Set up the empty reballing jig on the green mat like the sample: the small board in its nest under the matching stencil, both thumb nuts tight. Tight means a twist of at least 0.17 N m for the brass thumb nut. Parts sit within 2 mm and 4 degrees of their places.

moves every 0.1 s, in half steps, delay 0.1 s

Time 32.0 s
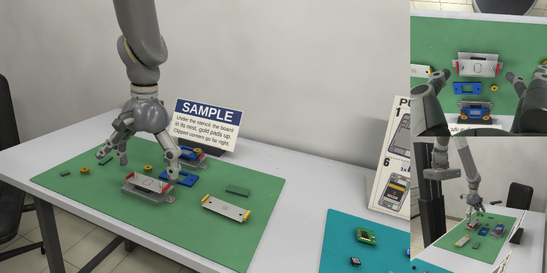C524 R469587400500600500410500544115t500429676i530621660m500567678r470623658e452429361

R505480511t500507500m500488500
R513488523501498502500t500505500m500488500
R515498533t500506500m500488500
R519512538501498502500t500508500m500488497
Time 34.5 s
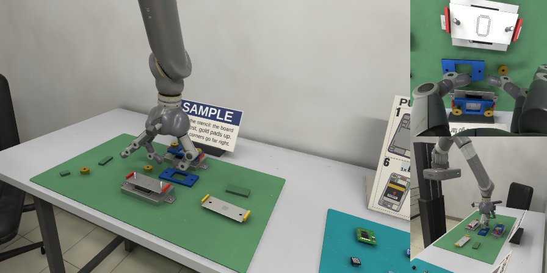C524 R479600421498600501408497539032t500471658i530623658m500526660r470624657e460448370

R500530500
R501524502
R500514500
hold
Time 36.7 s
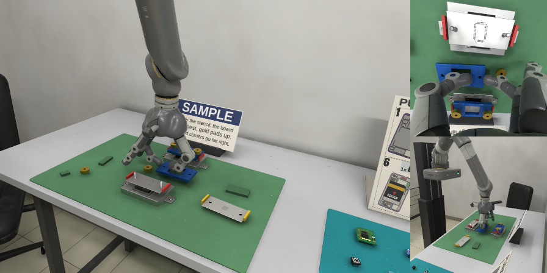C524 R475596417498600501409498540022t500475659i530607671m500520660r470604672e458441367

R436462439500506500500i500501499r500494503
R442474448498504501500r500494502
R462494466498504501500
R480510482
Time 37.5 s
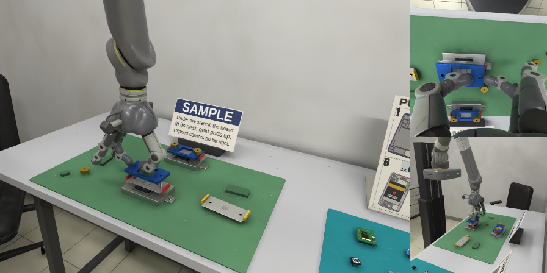C524 R461591403498600501411498545022t500475659i530602674m500520660r470594676e451430366

hold
R502504499
R502508499499498498500
R502510499
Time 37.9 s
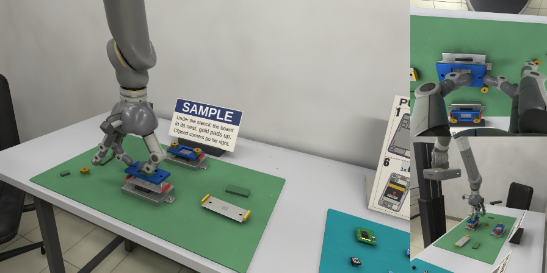C524 R461591403498600501410498544022t500475659i530602674m500520660r470594676e451431366

R500510500499500498500
R500514500
R500518500
R500518500
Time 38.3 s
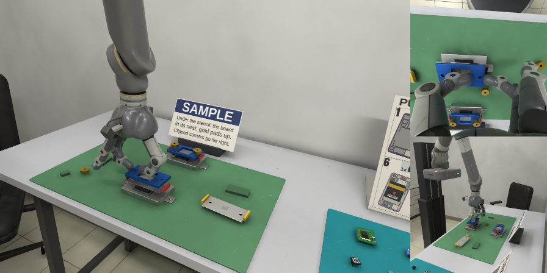C524 R461595403499600500410499544022t500475659i530602674m500520660r470594676e451433369

R500514500
R499508498
hold
R500500500
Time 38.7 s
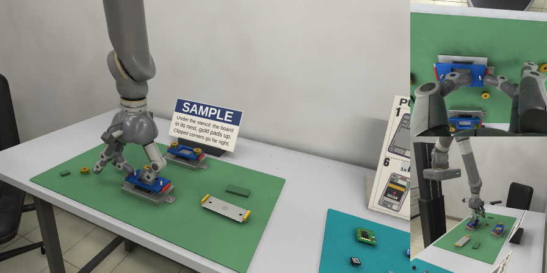C524 R461597403499600500410499544022t500475659i530602674m500520660r470594676e452435370

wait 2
Rt500506497i500503498m500492496
Rt500501500i500501500m500499500
Rt500498500m500501500
Rt500497500m500503500
Rt500496500i500500501m500504500
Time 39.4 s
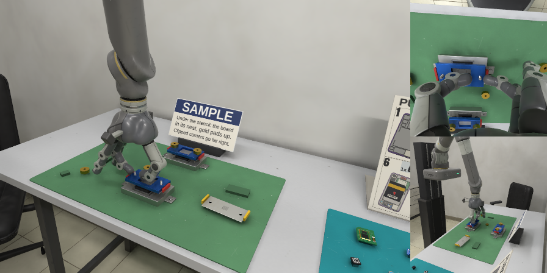C524 R461597403499600500410499544023t500474659i530602674m500520660r470594676e452435370

Rt500498500m500504500r500502499
Ri500504498r500506498
hold
hold
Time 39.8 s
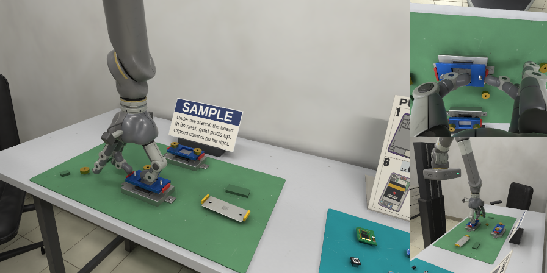C524 R461597403499600500410499544029t500472659i530604673m500524660r470598674e452435371

R500498500
R499490503500498500500
R500480507500494500500t500501500i500509494r500509495
R502478518500478500500t500502499i500515489r500516490
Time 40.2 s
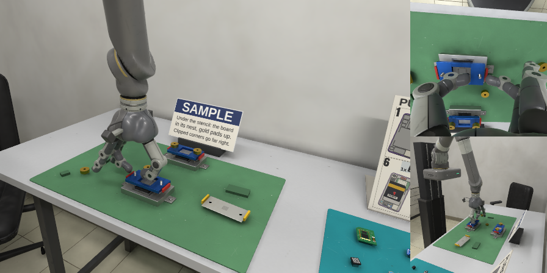C524 R461595404499600500409499542029t500472659i530606672m500524660r470602673e451433369

R505488535502458499500i500511492r500516489
R510500554502440499500r500514490
R511506565499430498500i500505496r500510492
R509510562499432498500i500505496r500506495
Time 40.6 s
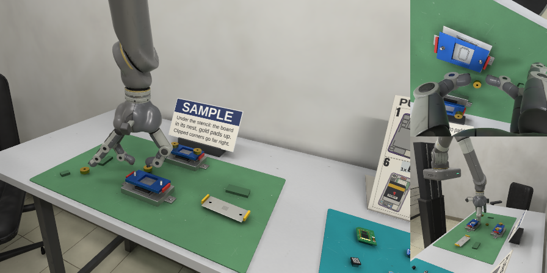C524 R463594415499600500400499500028t500473658i530615666m500524660r470621660e454437369

R506514554500440500500i500505496r500503497
R507518542502454499500i500505496
R504520527502470499500i500505496
R500516514502484499500i500505496
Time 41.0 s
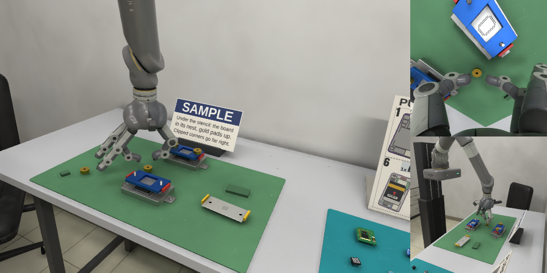C524 R464598424499600500406499465028t500473658i530620661m500524660r470624657e458445372

Ri500505495
hold
R502500499
Ri500501499
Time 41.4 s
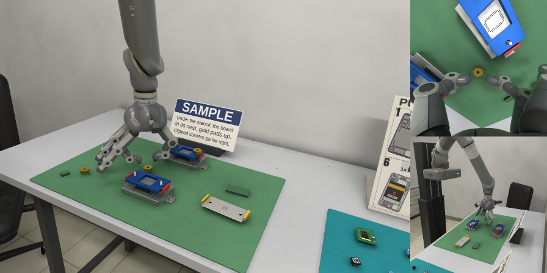C524 R464598425500600500407500462028t500473658i530624657m500524660r470624657e458446372

R500500500
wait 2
R500512500
R502522499
R502524499
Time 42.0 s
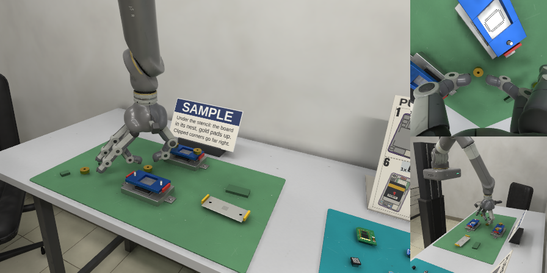C524 R464599425500600501407500463028t500473658i530625657m500524660r470624657e458446373

R500520500
R498512501
hold
hold
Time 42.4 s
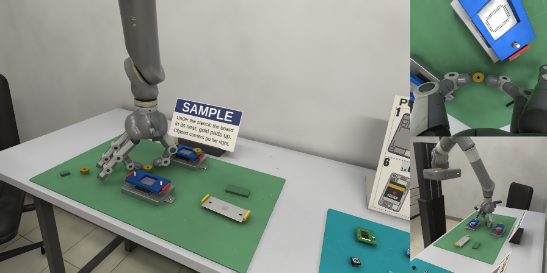C524 R464604425500600500407500463028t500473658i530624657m500524660r470624657e459450374

hold
Rt500505500m500495500
hold
Rm500495500
Rt500503500m500495500
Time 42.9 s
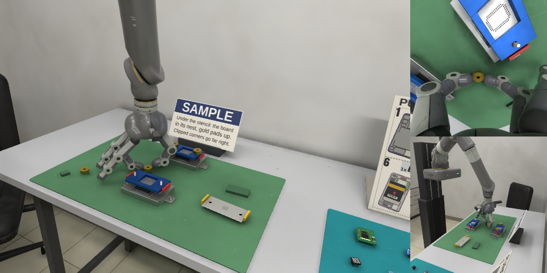C524 R464604425500600501407500463018t500478658i530624657m500519660r470624657e458450374

Rt500503500m500495500
Rt500503500m500500499
Rt500501499i500499501m500496498r500499501
Rt500503497i500494505m500492495r500495505
Rt500505496i500493506m500488494r500493506
Ri500492506r500492506
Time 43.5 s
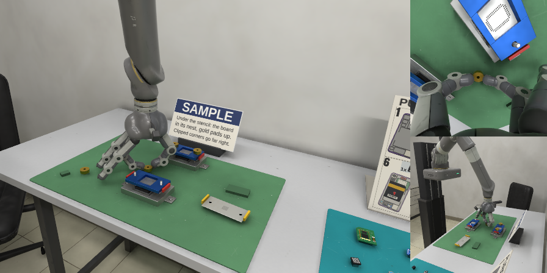C524 R464604425500600501407500463017t500478658i530621660m500518660r470622659e458450374

R500494500t500507496i500492506m500488495r500492506
R500486500i500492506r500492506
R498472494i500492505r500492505
R497460485500496500500i500492505r500492505
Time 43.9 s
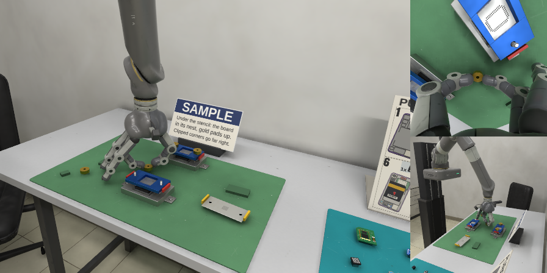C524 R464602425500600501407500463016t500477658i530612667m500517660r470612667e458447373

R493454466498492501500i500492505r500492505
R488452437498488501500i500492505r500492505
R485458423500486500500i500492504r500492504
R484468424500486500500i500493504
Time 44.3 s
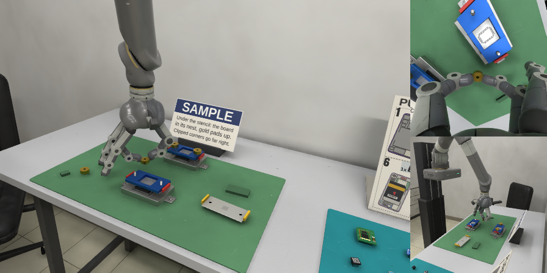C524 R463593417500600500410500457016t500477658i530603672m500517660r470603673e456438367

R487486443498488501500i500494503r500496502
R493508468t500508496r500496501
R498516487
hold
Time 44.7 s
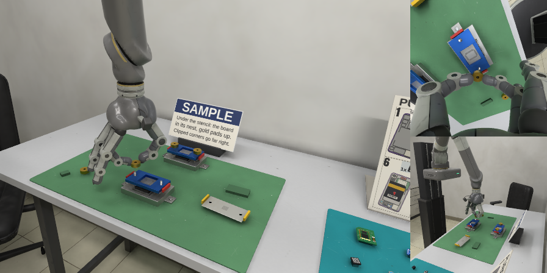C524 R460590404500600500413500450016t500478658i530595676m500517660r470595676e455432361

hold
hold
hold
Ri500508496r500508496
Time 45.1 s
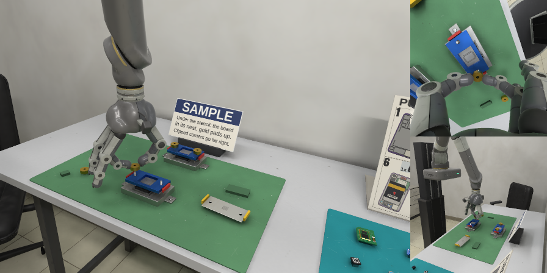C524 R460591404500600500413500450016t500478658i530595676m500517660r470594676e455433361

hold
Ri500508496r500508496
Ri500507496r500508496
Ri500507496r500507496
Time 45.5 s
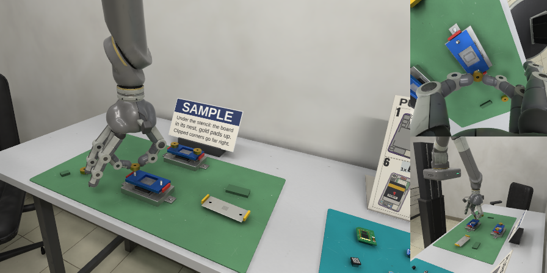C524 R460591404500600500413500450016t500478658i530604672m500517660r470604671e455433361

Ri500507495r500507496
Ri500507495r500507495
Ri500507495r500507495
hold
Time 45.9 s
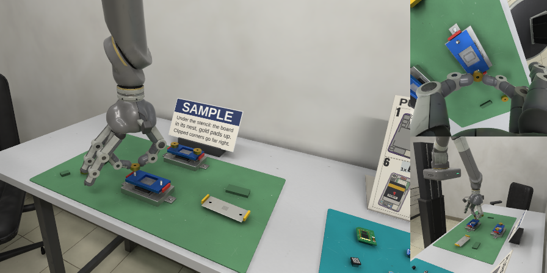C524 R460591404500600500413500450016t500478658i530613666m500517660r470612666e455433361

hold
R499506498
R498512497
R499512498
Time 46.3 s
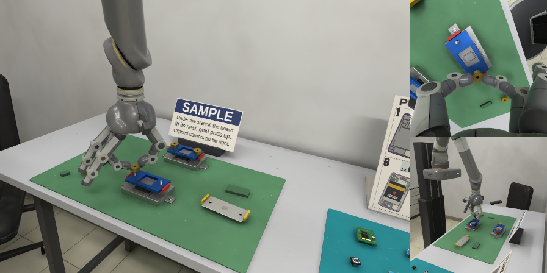C524 R460592403500600500413500450016t500478658i530615664m500517660r470615664e455433362

R500508500
R500506500
R500506500
R500504500
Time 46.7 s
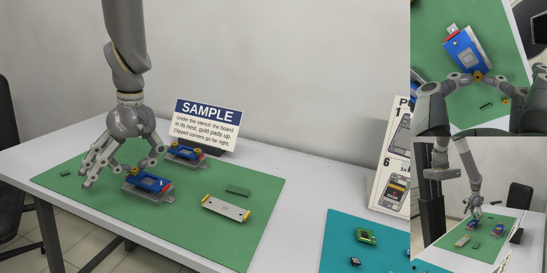C524 R460593403500600500413500450016t500478658i530615664m500517660r470615664e455434362

hold
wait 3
R500502500500522500500
R500502500500550500500
R500502500500578500500
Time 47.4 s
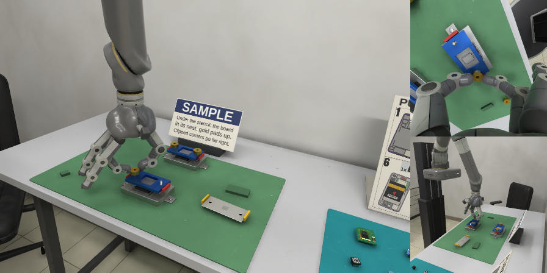C524 R460594404500600500408500461016t500478658i530615664m500517660r470615664e454434364

R500502500500602500500
R501502502500612500500
R501502502500614500500
R503502501500614500500
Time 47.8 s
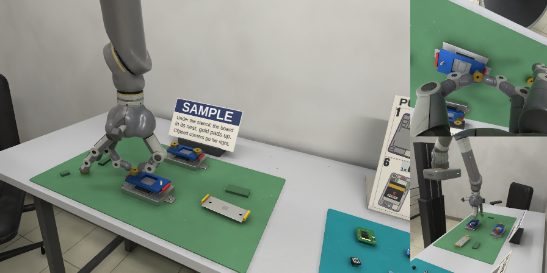C524 R460594404500600500407500536016t500478658i530615664m500517660r470615664e449432371

R502502499500614500500
R502502499500612500500
R502502499500614500500
R502502499498614501500
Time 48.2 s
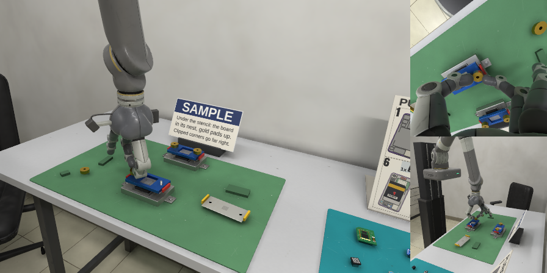C524 R460594404500600501468499595016t500478658i530615664m500517660r470615664e444431377

R502502499498612501500
R501502497499612498500
R501502497499614498500
R501502497500614500500
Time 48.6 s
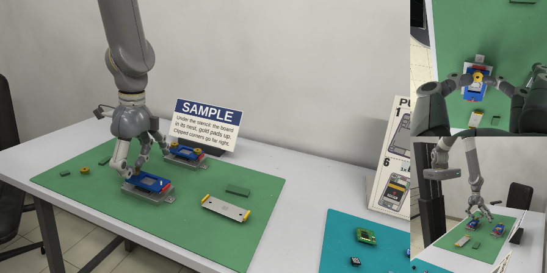C524 R461594404500600500552500585016t500478658i530615664m500517660r470615664e439430383

R501502497500612500500
R499502498500612500500
R499502498500612500500
R499502498500612500500
